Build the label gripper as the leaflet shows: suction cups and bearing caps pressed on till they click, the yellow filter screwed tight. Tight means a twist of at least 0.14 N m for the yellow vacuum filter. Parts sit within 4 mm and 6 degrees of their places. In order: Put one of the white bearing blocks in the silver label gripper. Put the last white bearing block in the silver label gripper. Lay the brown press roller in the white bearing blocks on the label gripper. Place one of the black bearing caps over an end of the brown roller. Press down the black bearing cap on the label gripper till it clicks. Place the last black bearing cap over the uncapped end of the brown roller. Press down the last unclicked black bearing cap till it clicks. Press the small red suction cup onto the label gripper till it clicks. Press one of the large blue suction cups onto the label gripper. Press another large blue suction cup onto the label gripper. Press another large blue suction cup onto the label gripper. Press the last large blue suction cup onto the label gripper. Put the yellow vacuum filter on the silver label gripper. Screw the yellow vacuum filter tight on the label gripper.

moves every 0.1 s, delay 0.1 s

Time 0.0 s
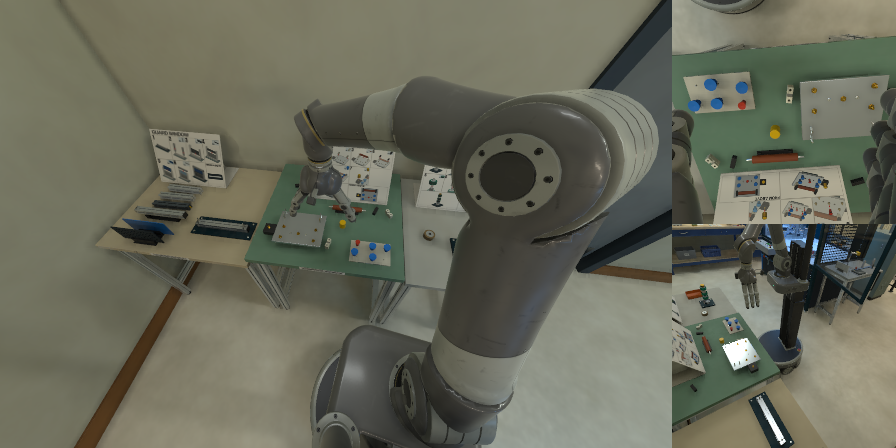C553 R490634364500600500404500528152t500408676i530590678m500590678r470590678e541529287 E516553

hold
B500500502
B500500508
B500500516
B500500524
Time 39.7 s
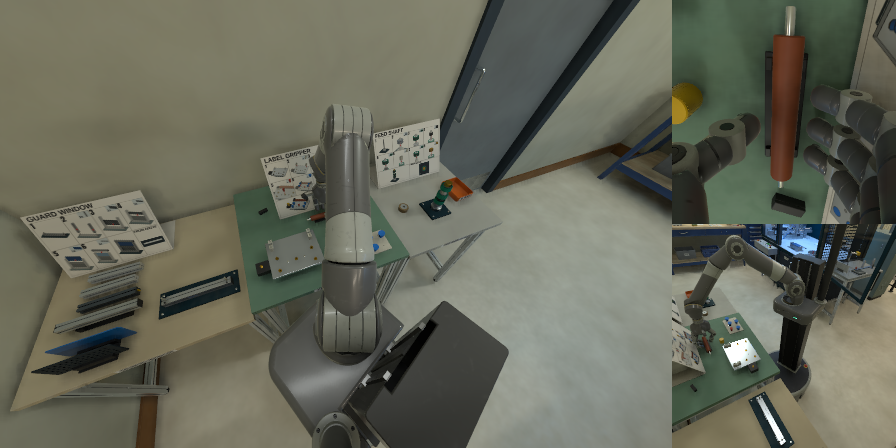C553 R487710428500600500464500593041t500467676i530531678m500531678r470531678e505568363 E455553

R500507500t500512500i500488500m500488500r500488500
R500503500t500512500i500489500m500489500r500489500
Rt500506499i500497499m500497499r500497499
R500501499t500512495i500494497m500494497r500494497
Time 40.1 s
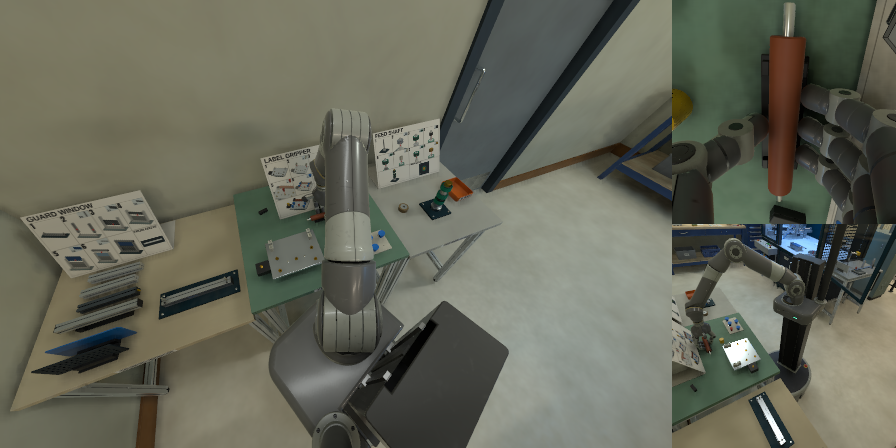C553 R487714428500600500464500593023t500475676i530521679m500521679r470521679e505571365 E455553

Rt500520491i500490496m500490496r500490496
Rt500521491i500488496m500488496r500489496
Rt500521491i500488496m500487496r500488496
R500500500
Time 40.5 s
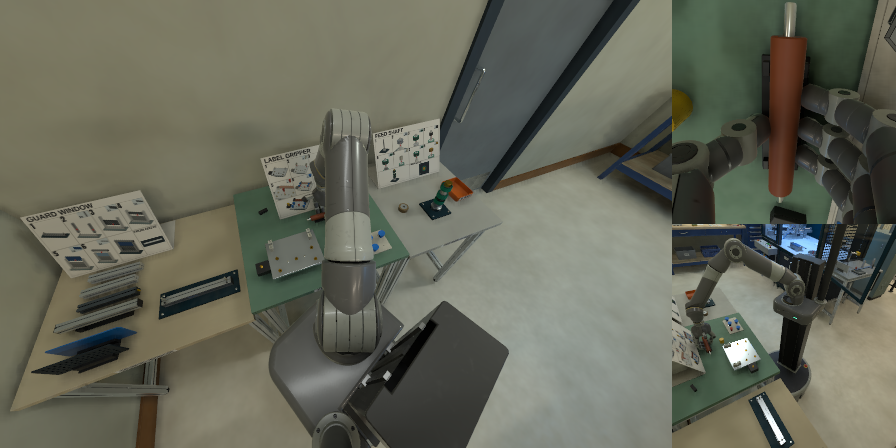C553 R487714428500600500464500593020t500478675i530521678m500521678r470521678e505571365 E455553

hold
Ri500488496
R500495500
R500485500
R495476493
R485471481
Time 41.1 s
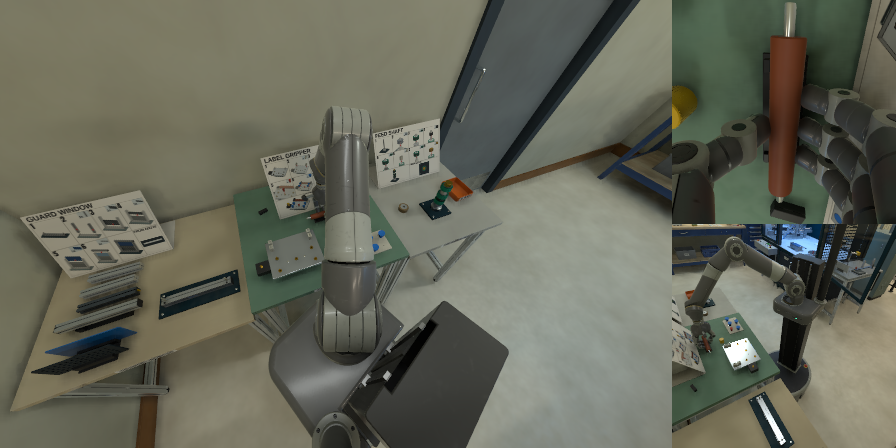C553 R487710428500600500464500593020t500477675i530521678m500521678r470521678e505569364 E455553

R476472470
R471475465e490472478
R470477463e489474478
R470477463e486475476
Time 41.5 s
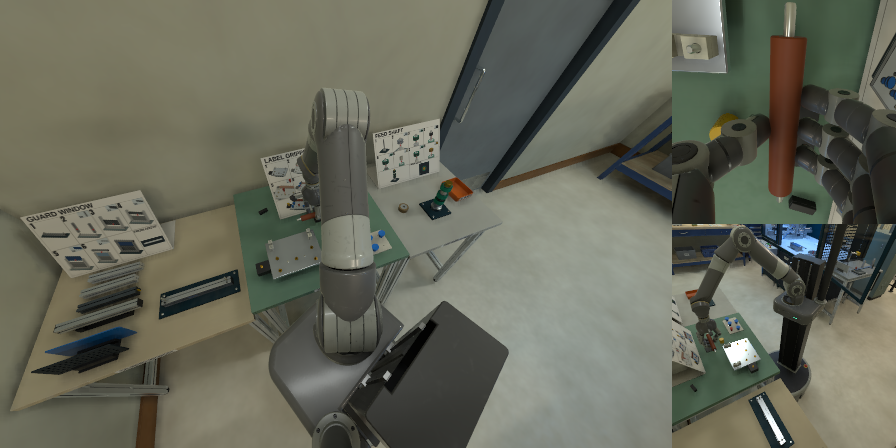C553 R476698415500600501464499593020t500477675i530521678m500521678r470521678e502556355 E455553

R469477463
R469477462
R469478462
R469481462
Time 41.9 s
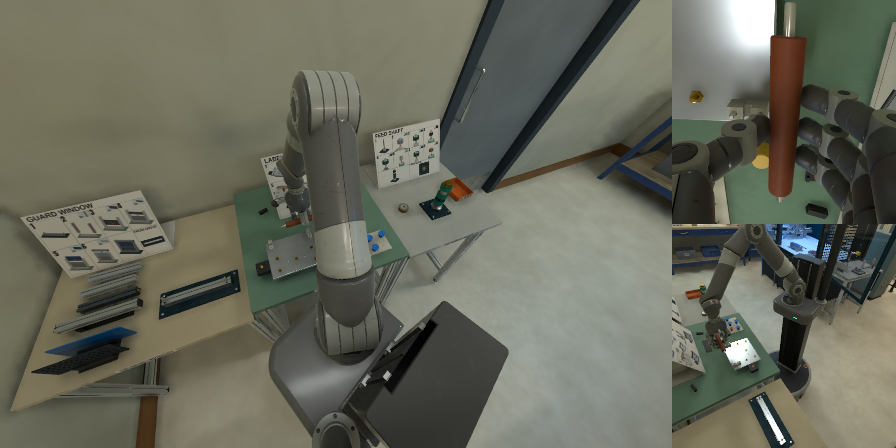C553 R460687396500600501464499593020t500477675i530521678m500521678r470521678e494543340 E455553

R472494466
R478515474
R486527484
R494527494
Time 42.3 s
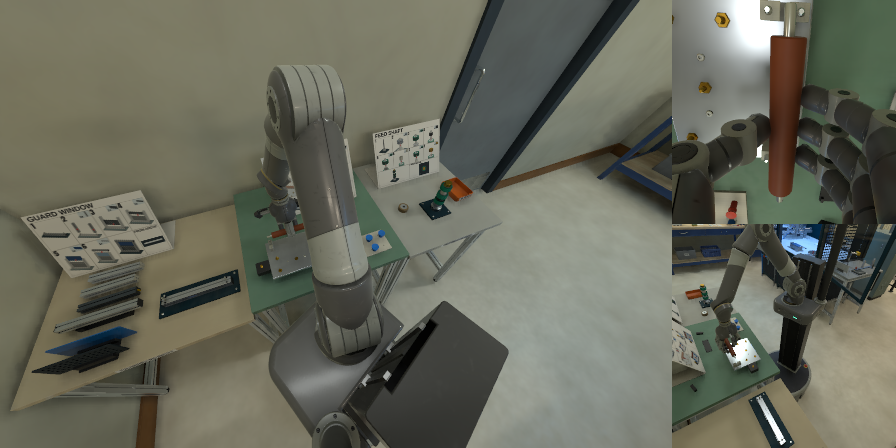C553 R451690385501600501464500593020t500477675i530521678m500521678r470521678e488541337 E455553

R499517499
R501506500
hold
hold
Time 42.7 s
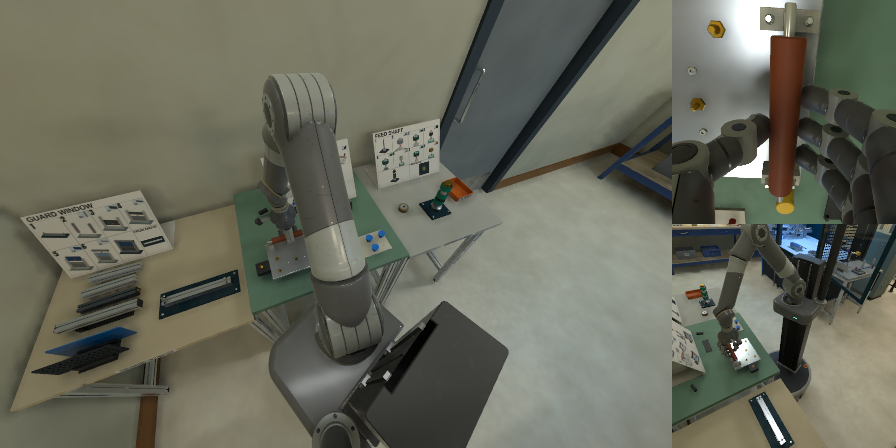C553 R450696384500600500464500593020t500477675i530521678m500521678r470521678e485545340 E455553

hold
R500501500
R500503500
R500505500
R500505500
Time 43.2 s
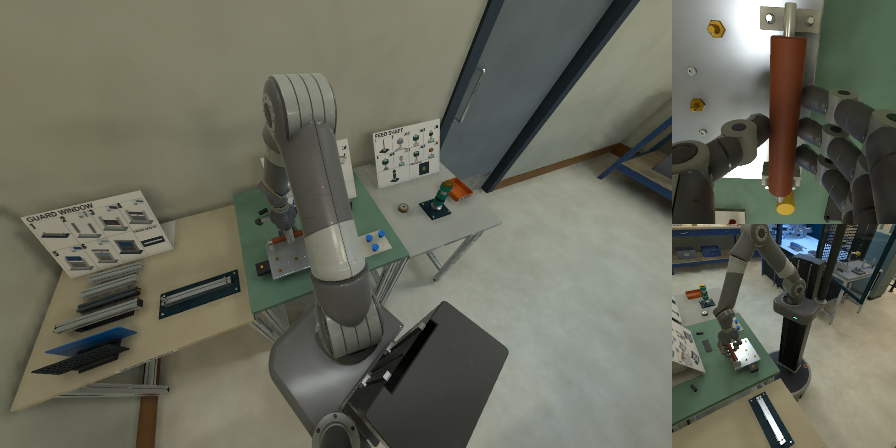C553 R450697384500600500464500593020t500477675i530521678m500521678r470521678e485545341 E455553

R500505500
R500504500
R500504499
R500504499
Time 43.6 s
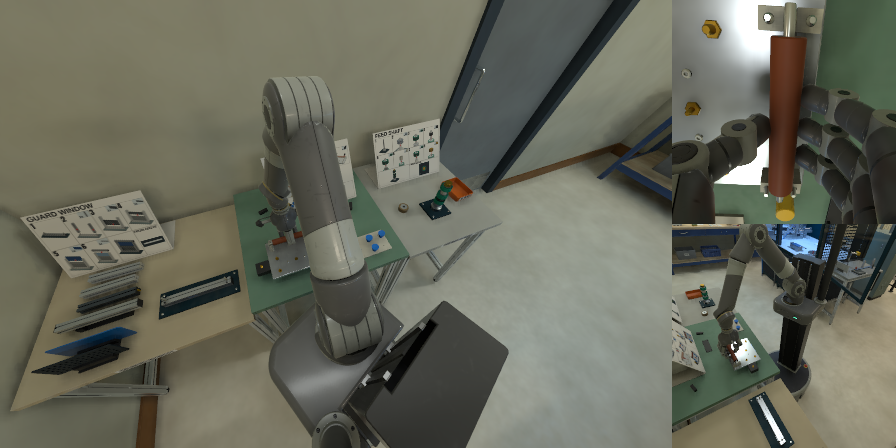C553 R450699384500600500464500593020t500477675i530521678m500521678r470521678e484547342 E455553

R500505500
R500505500
R500504500
R500503500
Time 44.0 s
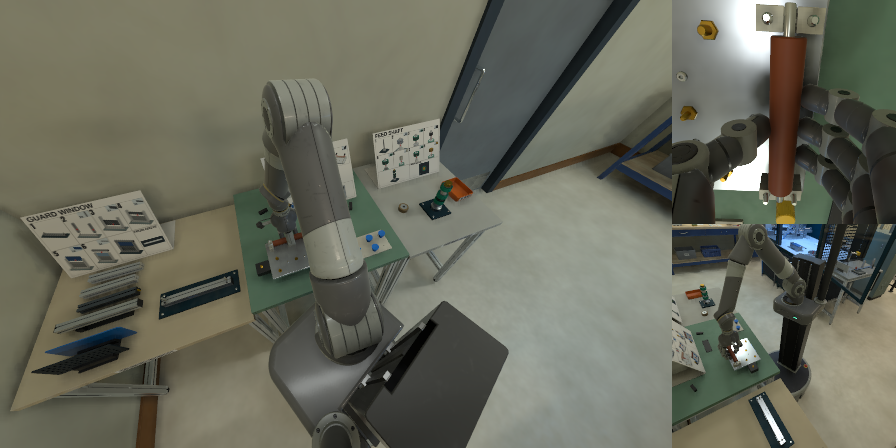C553 R450701384500600500464500593020t500477675i530521678m500521678r470521678e483548343 E455553

hold
hold
R500500500
hold
R500500500
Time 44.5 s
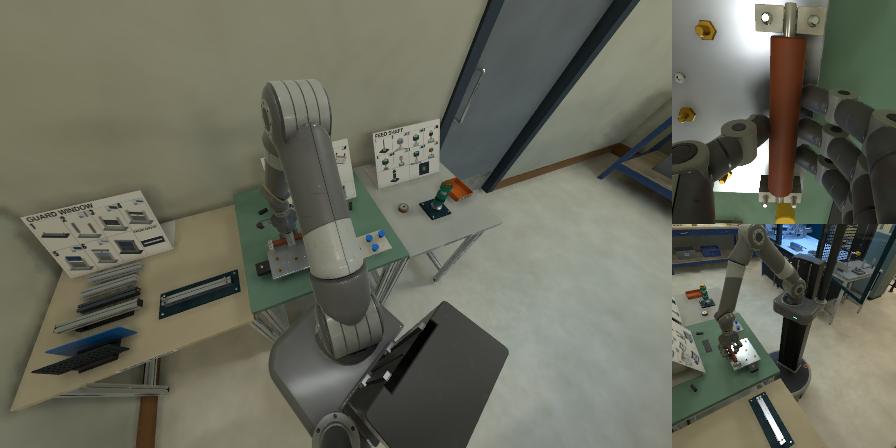C553 R450702384500600500464500593022t500476675i530521678m500521678r470522678e483548344 E455553

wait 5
Rt500516494i500490497m500490497r500490497
Rt500506498i500496499m500496499r500496499
R501501500t500499500i500501500m500501500r500501500
Rt500498500i500502500m500502500r500502500
R500501499500500499500t500497500i500503500m500503500r500503500
Rt500496500i500504500m500504500r500504500
R500501500t500495500i500505500m500505500r500505500
hold
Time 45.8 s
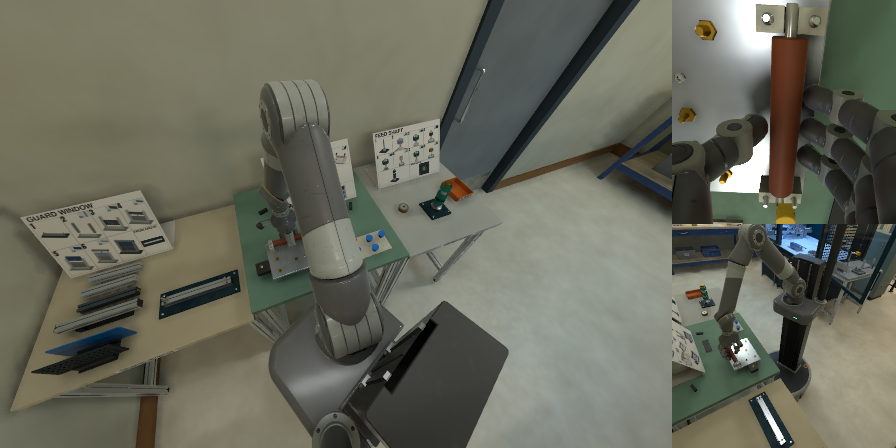C553 R450702384501600500464500593030t500472675i530526678m500526678r470526678e482549344 E455553

hold
hold
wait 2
R500499500
hold
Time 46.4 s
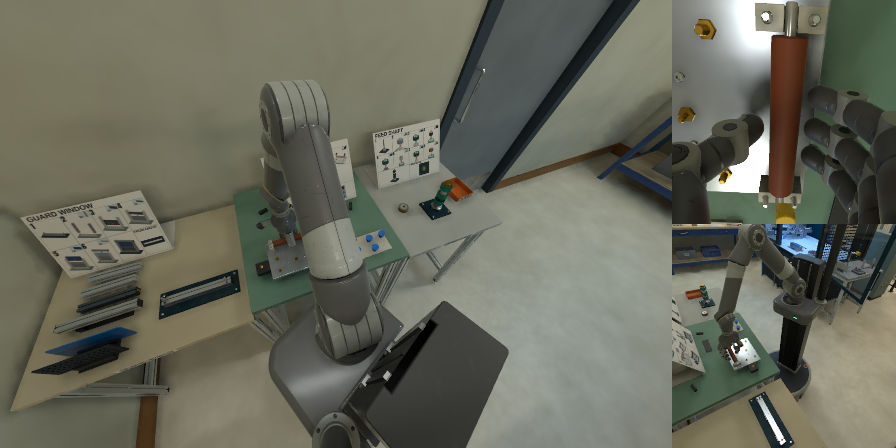C553 R450702384501600500464500593035t500470675i530528678m500528678r470528678e482549344 E455553

R500498500
R500491500t500499500
R499482501
R493475508500499500500
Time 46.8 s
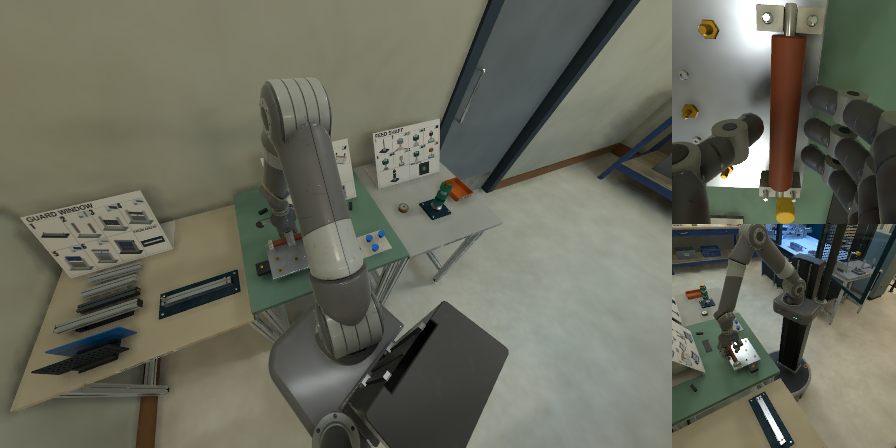C553 R450698384501600500464500593035t500469675i530528678m500528678r470528678e484546341 E455553

R486473517500497499500
R478479525500495498500
R474487530501495498500
R478493526501496499500
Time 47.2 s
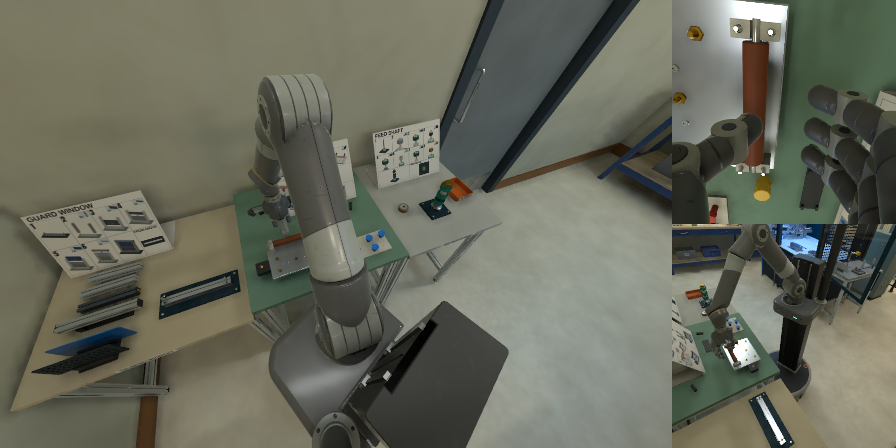C553 R443689392503600501459500591036t500469675i530528678m500528678r470528678e483545340 E455553

R485495518501497499500
R492497509
R497498503500499500500
hold
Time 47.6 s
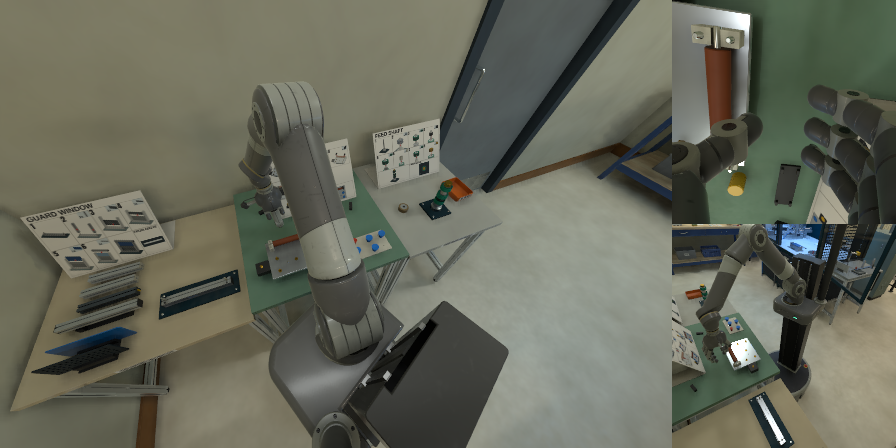C553 R437687399504600502456500590036t500469675i530528678m500528678r470528678e480549343 E455553

hold
Ri500501500m500501500r500501500
Rt500493503i500512503m500508502r500512503
Rt500476506i500538505m500527505r500538505
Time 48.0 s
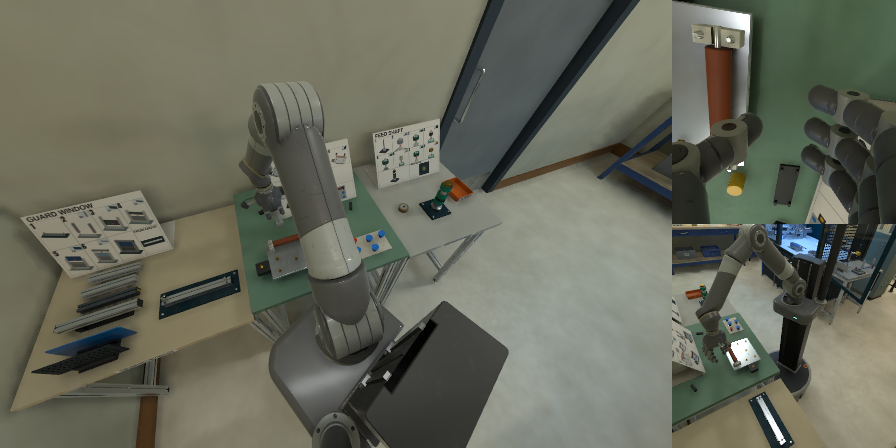C553 R437687399504600502456500590037t500469676i530529678m500529678r470529678e480549343 E455553

Rt500454505i500569494m500547503r500569494
Rt500450499i500577479m500549498r500577479
Rt500460494i500556476m500536494r500556476
Rm500518495
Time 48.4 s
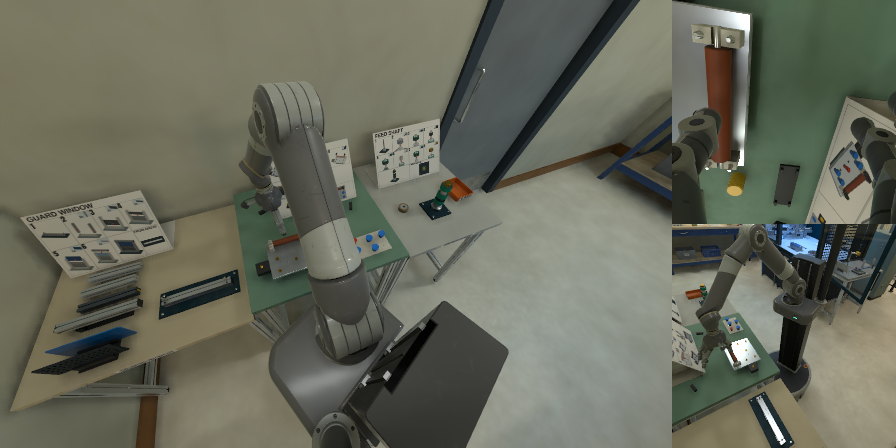C553 R437687399504600502456500590133t500423681i530607670m500579682r470607670e480549343 E455553

Rt500489496i500510491r500509492
Ri500504496r500505496
R499501500t500501499m500497500
R493501501501498499500t500510499m500488500
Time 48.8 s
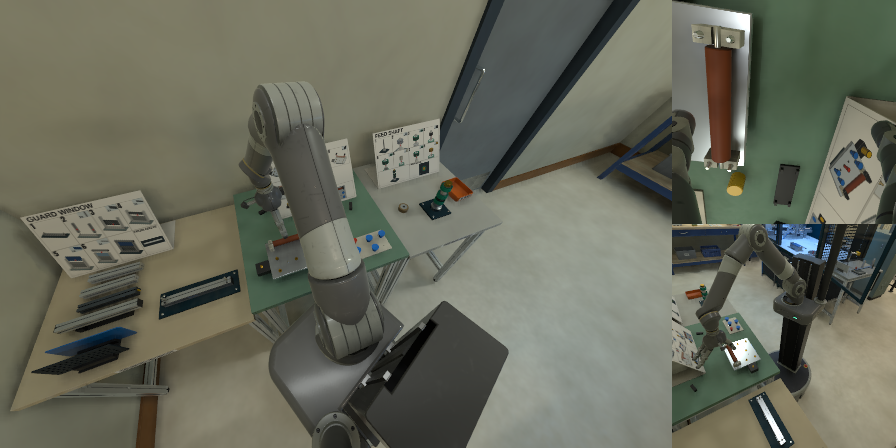C553 R437687399504600502456500590152t500409676i530620661m500589678r470621660e480549343 E455553

R485502503501496499500t500511500m500488500
R480503505501494498500t500511500m500489500
R480503507501494498500t500508500m500489500
R481503509501495499500t500507500m500489500
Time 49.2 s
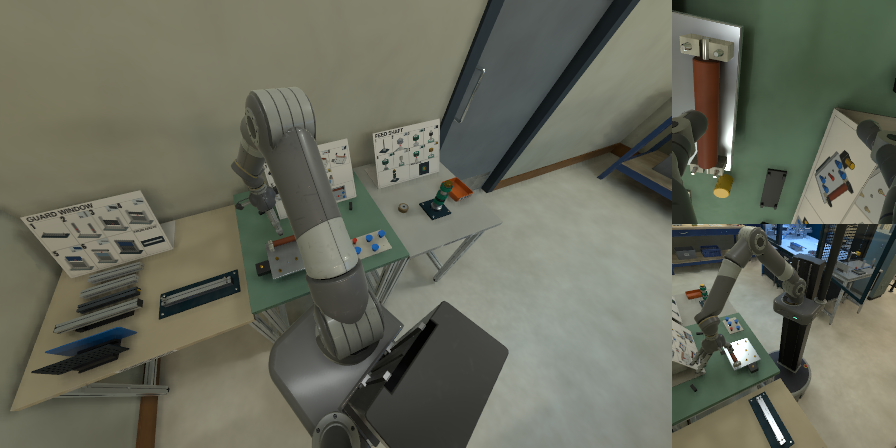C553 R431688401506600503450500586131t500421676i530620661m500575678r470623659e476552344 E455553

R483504511501496499500t500506500m500489500
R484506513501496499500t500506499m500489499
R486506515501497499500t500507499m500489500
R488506517501498499500t500508499m500488500
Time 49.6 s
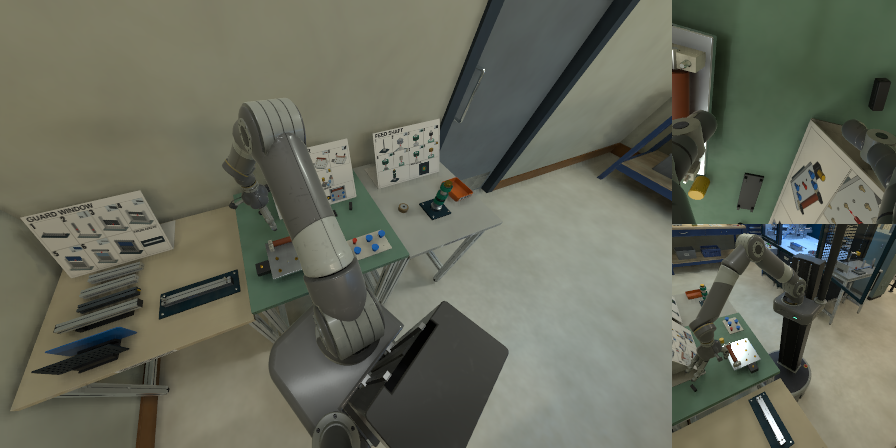C553 R423691407508600505444501583106t500430676i530620661m500559678r470623659e469559348 E455553

R489507517501498500500t500509500m500487500
R490507518501498500500t500509500m500488500
R491507518t500509500m500488500
R490507518501498500500t500509500m500488500
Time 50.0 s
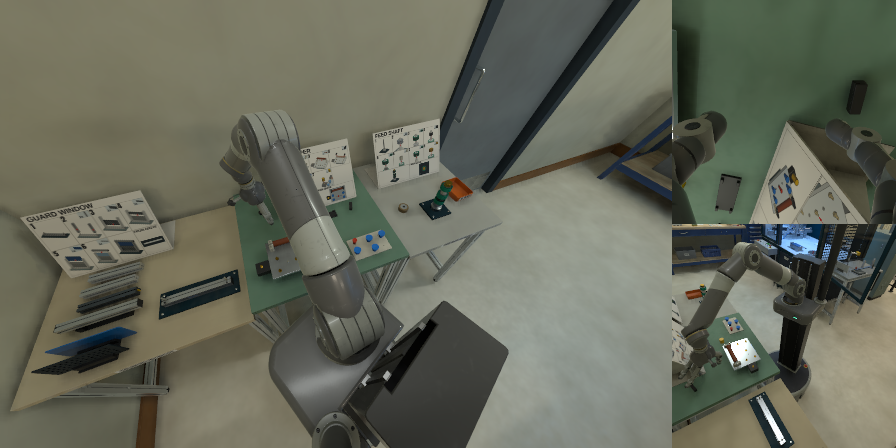C553 R419693414508599505442500582085t500438676i530620661m500546678r470623659e466564351 E455553

R490507518t500510500m500488500
R490507518501499500500t500510500m500488500
R490507517501499500500t500511500m500489500
R490507517501498500500t500512500m500495500
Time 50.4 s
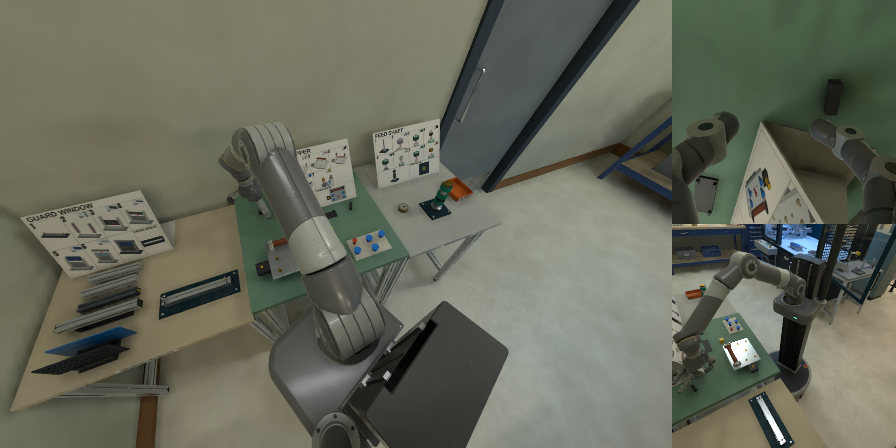C553 R414697422509599506441500580059t500449676i530620661m500532678r470623659e463573355 E455553

R490506518t500512500m500496500
R491507518501498500500t500512500
R491507518t500512500
R491506517501499500500t500502499m500497499r500502498
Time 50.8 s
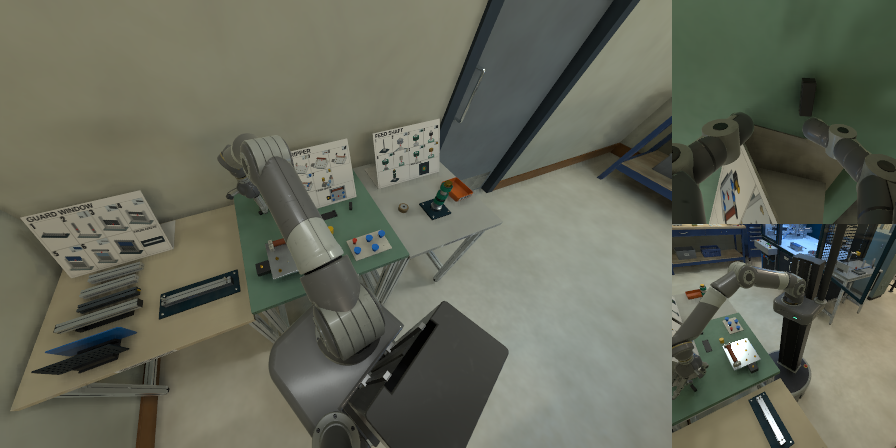C553 R410700431509599507438500579039t500464676i530620661m500526678r470623659e459585359 E455553

R492505515500499499500t500507498i500502498m500487496r500499500
R495504509t500505500i500504496m500501500r500502498
Rt500509498i500503497m500491497r500501499
Rt500500501i500506495m500506502r500505495
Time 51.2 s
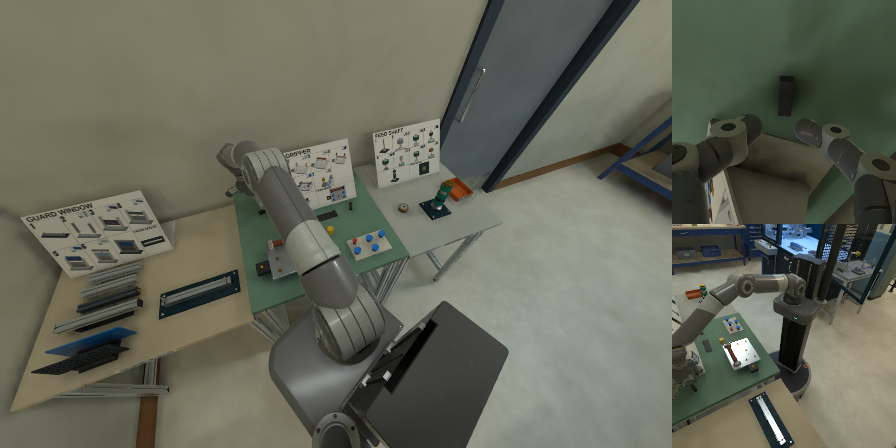C553 R407702435510599507438501578028t500470675i530619662m500521677r470620661e457592360 E455553

R500499499501500501500t500501501i500505496m500505502
Ri500505496
Ri500503497
Rr500505496
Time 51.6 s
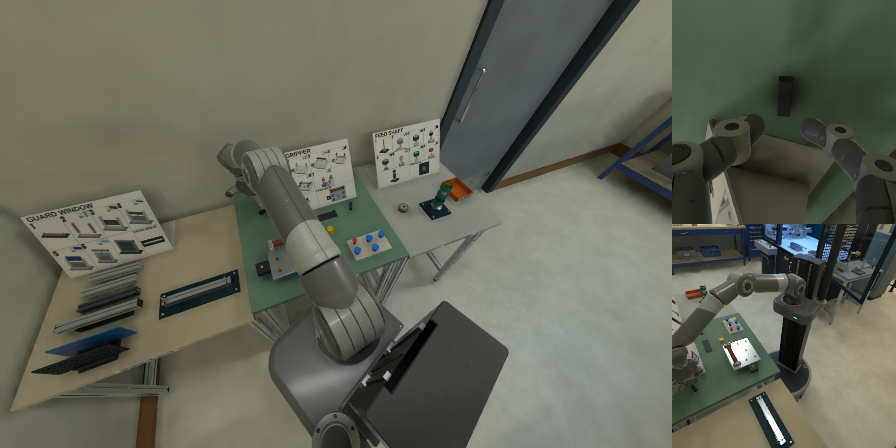C553 R407702435509599508438500578030t500471676i530624658m500525678r470619662e457591360 E455553

R500506500i500502498
R500514500i500503497
R499521501r500504497
R499523501500501500500e499518505
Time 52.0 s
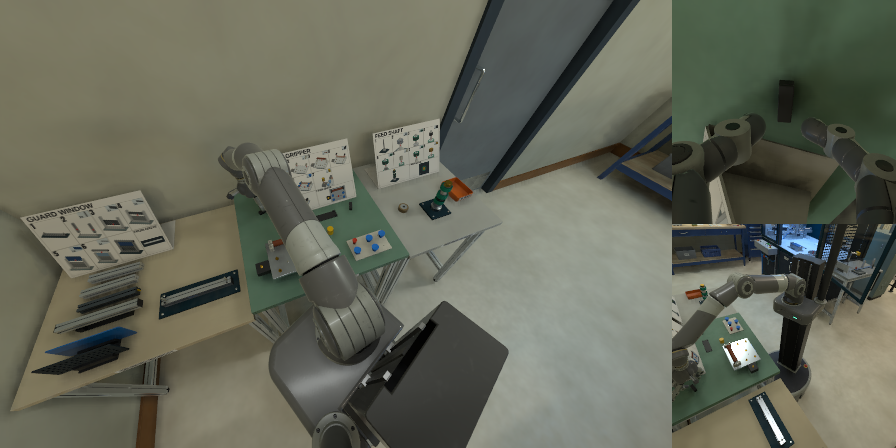C553 R407706435509599507438500578030t500472676i530622659m500525678r470623659e457593360 E455553

R499522500e499517504
R500516500t500504500i500503497m500496500r500501499e500510502
R500510499t500505500m500495500
R500505500t500505500m500494500
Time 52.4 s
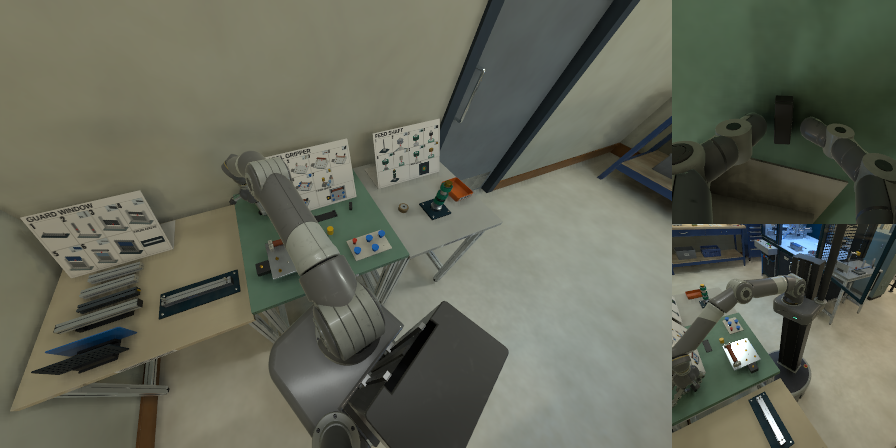C553 R407715435510599507438500579025t500474676i530622660m500523678r470625657e456601362 E455553

R500502500t500505500i500503497m500494500
R500501500t500505500m500494500
Rt500505500m500494500
Rt500505500m500494500
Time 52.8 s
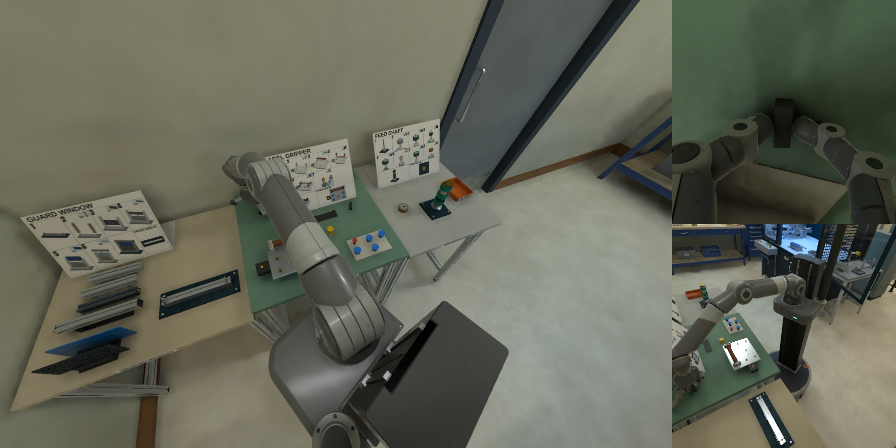C553 R407715435509599507438500579015t500479676i530621660m500517678r470625657e456601362 E455553

Rt500502499m500496498
R500502500t500508497i500501499m500487494r500495504
Rt500514494i500497502m500479490r500493506
Rt500516493i500494505m500476488r500493506
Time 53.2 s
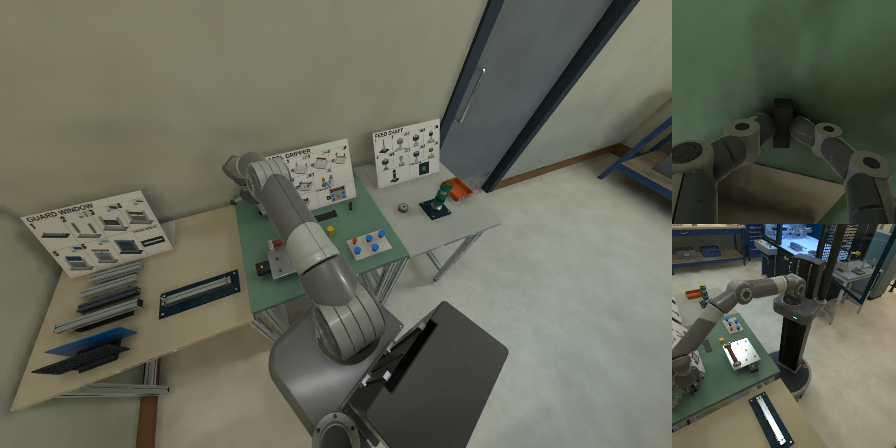C553 R407715435509599507438500579011t500480676i530618663m500514678r470621660e456601362 E455553

R500500500t500516493i500494505m500476489r500492506
R500492500i500495503r500492506
R499482499500501500500t500515494i500496503r500492506
R497474488500511500500i500496503r500492505
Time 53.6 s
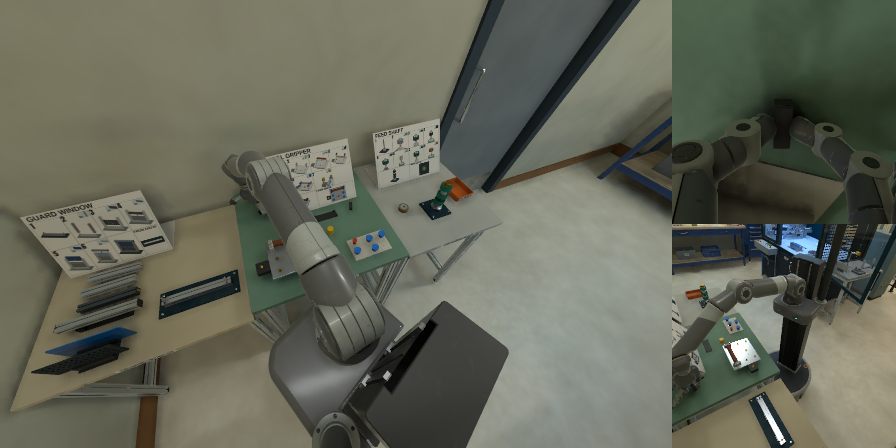C553 R407713435509599507438500579010t500481675i530610668m500514678r470613666e456600362 E455553

R494471474500522500500i500495503r500492505
R491470465500530499500i500498501r500492505
R491472460500534499500r500492505
R493475458500536500500i500497501r500493503
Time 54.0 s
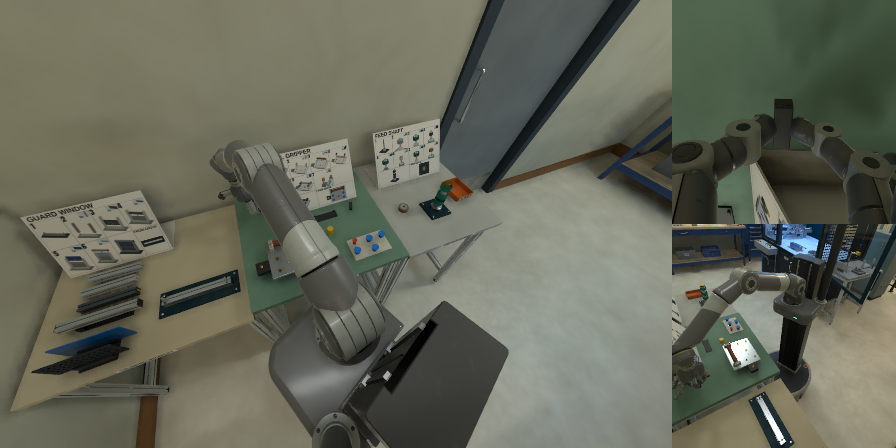C553 R404700423511599504470500595010t500481675i530607671m500514678r470603672e454587357 E455553

R498477458499537500500
R506481459499537500500i500495503r500497501
R512485460499536500500i500494503r500497501
R521489461499536499500e511468482
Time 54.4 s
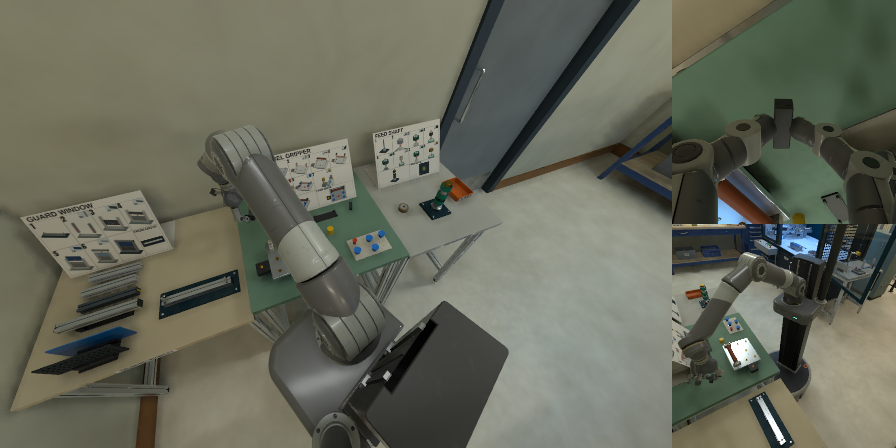C553 R405691405511599498526499597010t500481675i530602673m500514678r470597675e453571347 E455553

R529493462499536499500e514468483
R535497464499535500500i500497501
R538499465499534500500i500496501
R538500467499533500500
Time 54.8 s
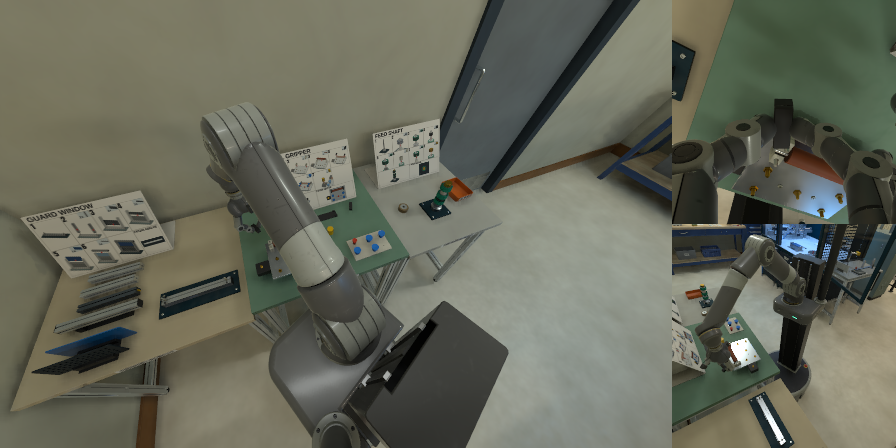C553 R417689388508599492572500569010t500481675i530597675m500514678r470595676e458556338 E455553

R534501470499530500500
R524507479499520499500
R512513490499509499500
R503511497499503500500
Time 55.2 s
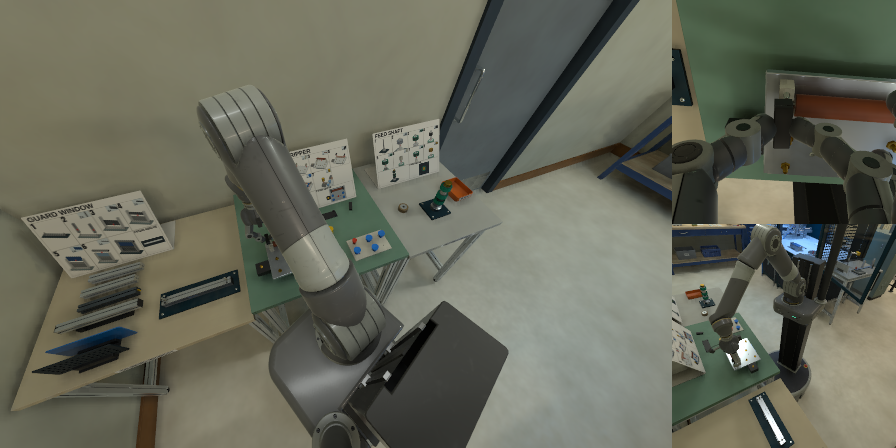C553 R430691377504599489593500537010t500481675i530594676m500514678r470595676e463547332 E455553

hold
hold
hold
R500501500500500499500
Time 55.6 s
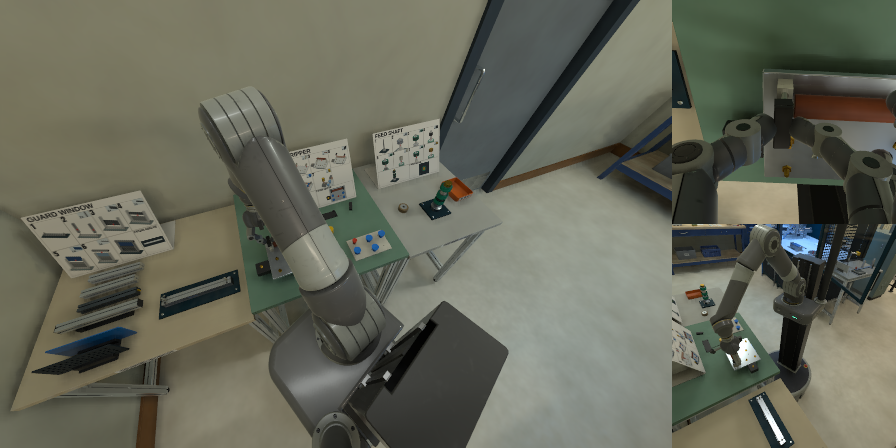C553 R430693377504599488593500536010t500481675i530594676m500514678r470595676e463548332 E455553

R500502500501501499500
R501504500502502499500
R501505500
R500505500
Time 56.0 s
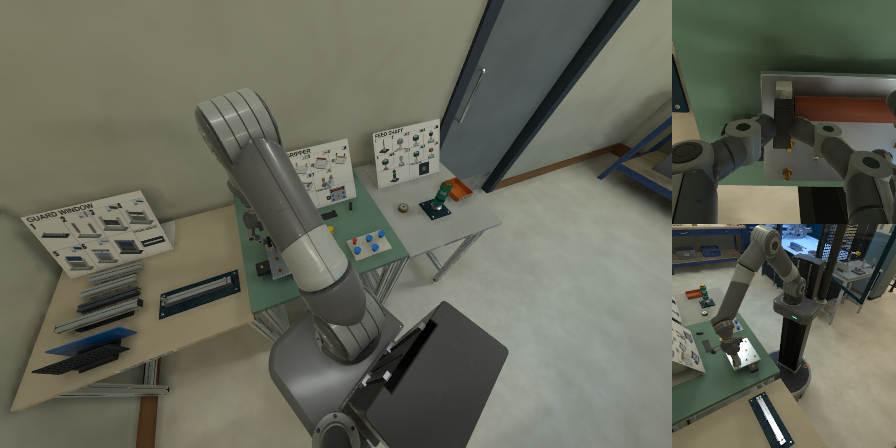C553 R431694377505599490594499534010t500481675i530594676m500514678r470595676e462549332 E455553

R500504500
R500504500
hold
hold
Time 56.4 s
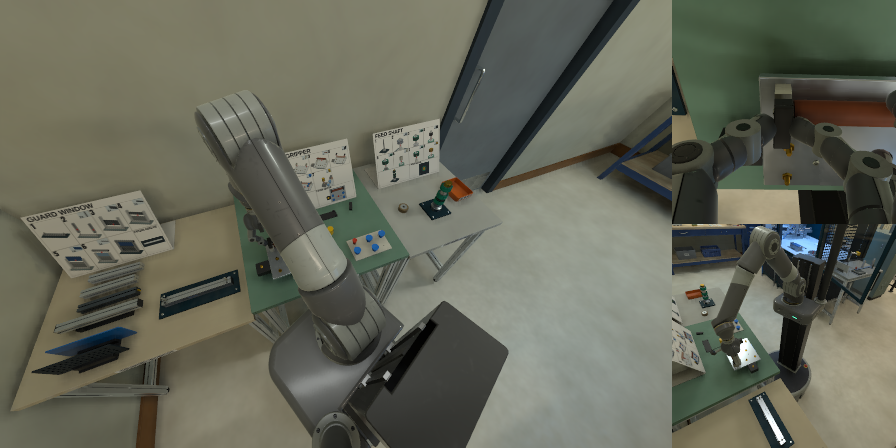C553 R430696377505599490594498534010t500481675i530594676m500514678r470595676e461550333 E455553

hold
hold
Rt500508497m500486495
Rt500501500m500499500
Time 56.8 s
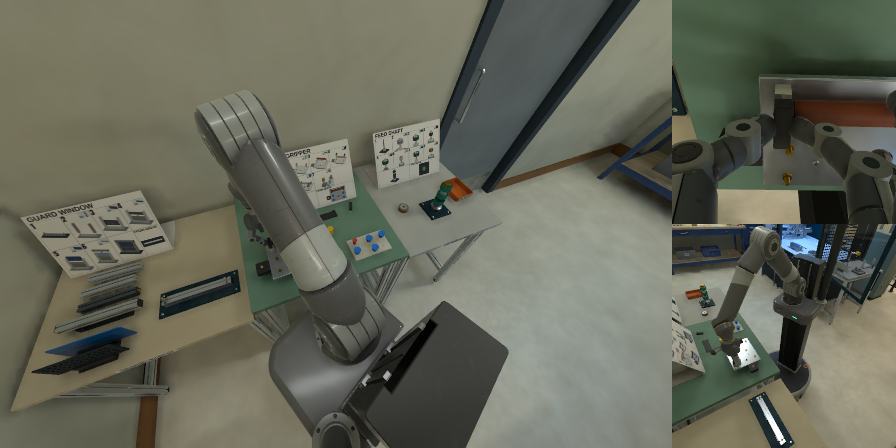C553 R430696377505599490594498534010t500481675i530594676m500514678r470595676e461550333 E455553

Rt500499500m500501500
Rt500498500m500503500
Rt500497500m500504500
hold
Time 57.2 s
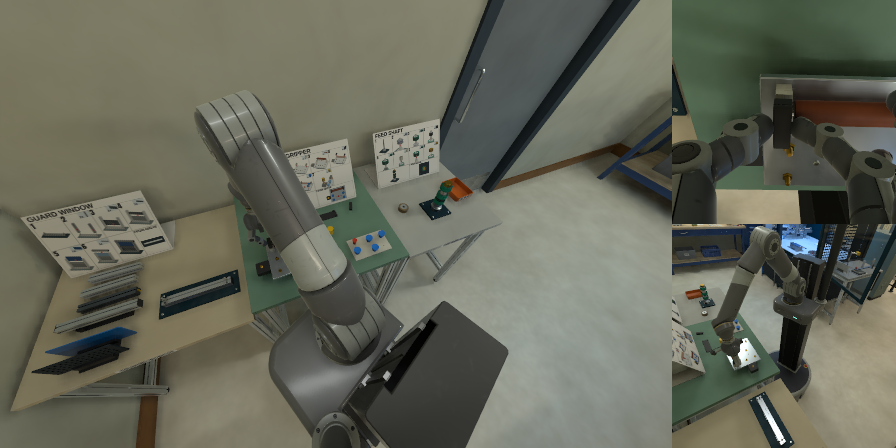C553 R430696377505599490594498534014t500478676i530594676m500516677r470595676e461550333 E455553

Rt500497499i500502499m500505500r500502499
Rt500500499
Rm500505501
hold
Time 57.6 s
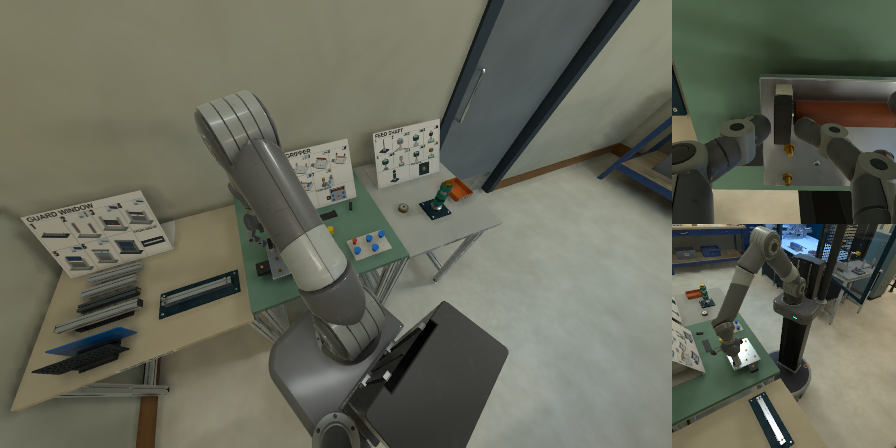C553 R430696377505599490594498534020t500476675i530595675m500520677r470596675e461550333 E455553

Rt500501500
hold
R500497500t500503501i500529482m500498501r500528482
R500491500501500500500m500497501
R501489499503500501500t500503501i500521485m500495500
R501492498505499503500t500504500m500495500
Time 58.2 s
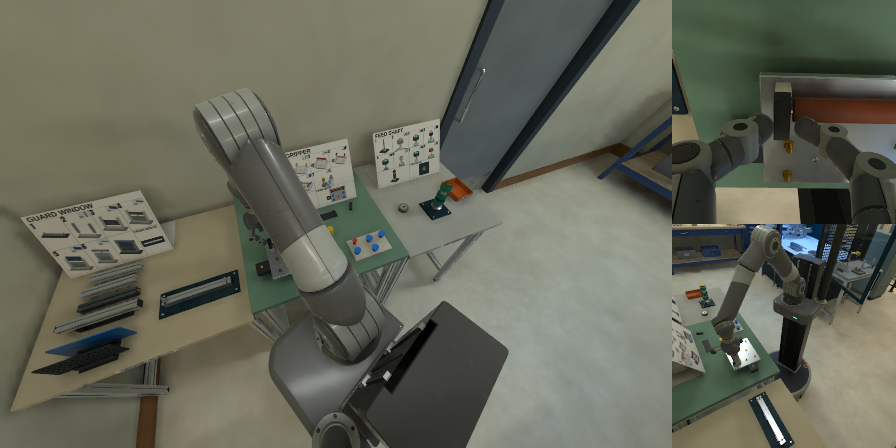C553 R431693377505599491594498534017t500479676i530621660m500519678r470620660e462548331 E455553

R500496499505498503500t500505500m500495500
R500498499505499503500t500505500m500495500r500501499
R500499499504499502500t500505500m500495500
Rt500505500m500495500
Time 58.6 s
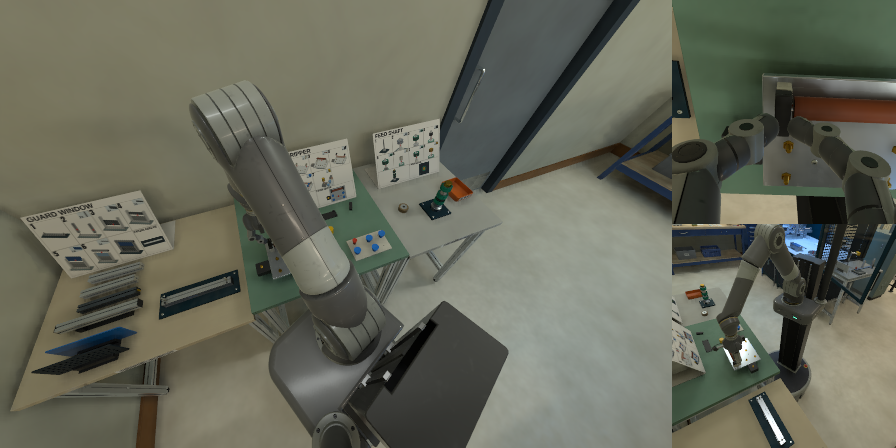C553 R431692376501600499593500536006t500484676i530621661m500513678r470624657e464544327 E455553

Rt500505500m500495500
Rt500505500m500496500
Rt500503499m500494498r500499501
R500501500t500509496i500501499m500485493r500495504
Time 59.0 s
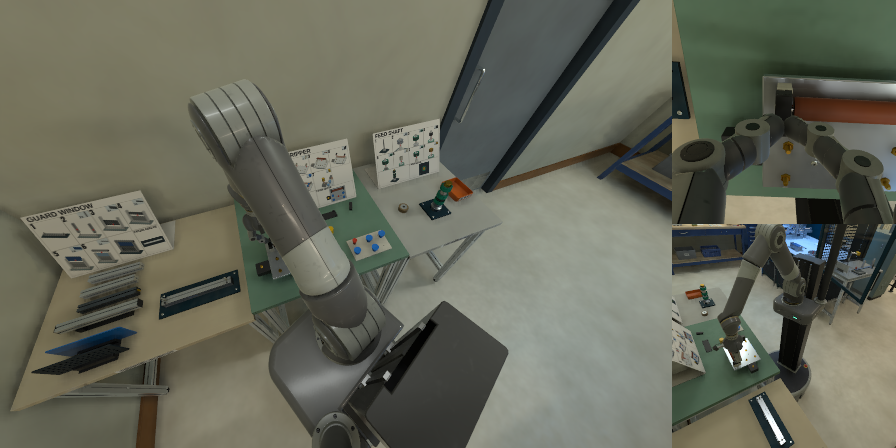C553 R431692376500600500593500536000t500489676i530621661m500509679r470624657e464544327 E455553

R500503500t500506498i500492506m500490496r500493506
R500505500t500503499i500494505m500495498r500492506
R500505500t500502499i500498502r500492506
R500505500i500503497r500493505
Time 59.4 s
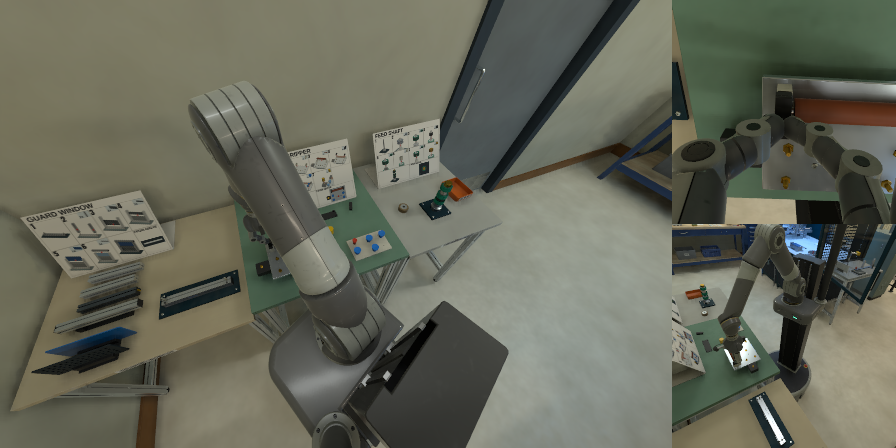C553 R431693376501600500593500536000t500489676i530612667m500508678r470617663e464545327 E455553

R500506500m500495498r500495504
R500508500i500503497m500496498r500496503
R499509500t500504498i500506496m500493497r500499501
R499511500t500511495i500506496m500484493r500499501
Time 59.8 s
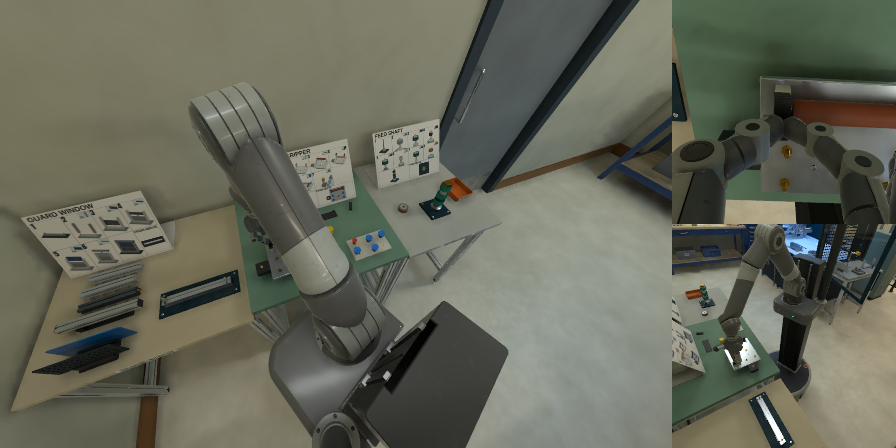C553 R431694377501600500593499536000t500488676i530611668m500508677r470610668e463545329 E455553

R499500500t500516492i500503498m500476488r500495503
Ri500498501m500476489r500493504
Rt500516493i500495503m500476488r500493504
Ri500496503r500492504
